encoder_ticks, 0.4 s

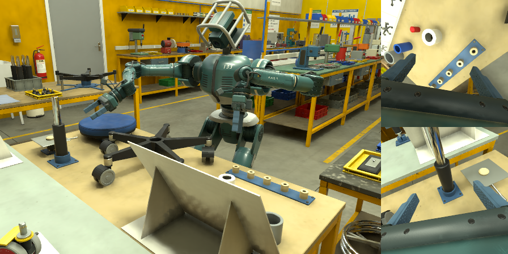R joints 93 49 -101 92 28 -66 -93, 664 -344 206, 80 -38 -47, -42 -91 1, 110. L joints 93 60 -82 108 76 -90 -28, 504 300 208, 34 9 -94, -90 -25 -35, 110. Torso joints 288. Base. Camera 1502 742 556, -80 -52 -30, -55 84 1
3103,2609,899,3098,2369,1292,993,110,3102,2733,1113,3275,2917,1029,1732,110,288,0,0,2048

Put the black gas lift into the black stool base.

3085,2583,898,3027,2364,1334,984,74,3102,2732,1113,3273,2916,1029,1732,110,288,0,0,2048
